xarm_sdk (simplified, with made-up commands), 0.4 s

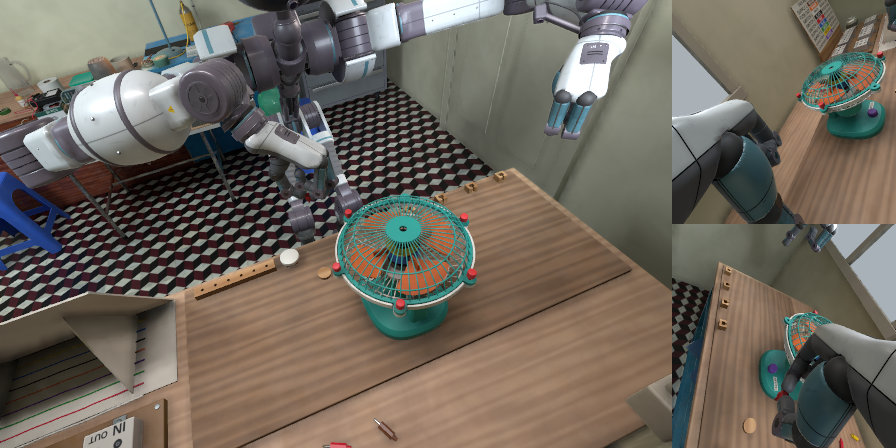R 655 -119 1012, 10 -8 -99, 51 86 -2, 0, tips 24 43 133, 27 69 136, 9 55 79. L 782 320 1060, 12 -12 -99, -70 70 -17, 44, tips 22 13 152, 30 -52 79, 7 -50 80. Base. Camera 1143 -180 1454, -67 14 -73, 34 93 -13
right.set_servo_cartesian([655.4, -119.0, 1012.4, -178.7, 7.3, 149.5])
right.set_gripper_position(0)
right.move_thumb(24.0, 42.7, 132.8)
right.move_index(27.2, 69.4, 135.5)
right.move_middle(8.9, 54.8, 78.8)
left.set_servo_cartesian([781.8, 320.0, 1059.9, -170.5, -0.1, -135.1])
left.set_gripper_position(315)
left.move_thumb(21.8, 13.5, 151.6)
left.move_index(30.3, -52.2, 79.2)
left.move_middle(7.2, -49.7, 80.4)
base.move(0.0, 0.0, 0.0)

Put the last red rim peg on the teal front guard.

right.set_servo_cartesian([679.2, -20.9, 1047.6, -178.2, 6.3, 149.5])
right.set_gripper_position(1)
right.move_thumb(25.2, 50.4, 129.4)
right.move_index(28.2, 61.9, 132.0)
right.move_middle(8.9, 54.8, 78.7)
left.set_servo_cartesian([781.6, 319.8, 1061.7, -170.3, -0.1, -135.1])
left.set_gripper_position(313)
left.move_thumb(21.2, 13.3, 152.0)
left.move_index(30.5, -51.8, 79.9)
left.move_middle(7.2, -49.6, 80.4)
base.move(0.0, 0.2, 0.0)
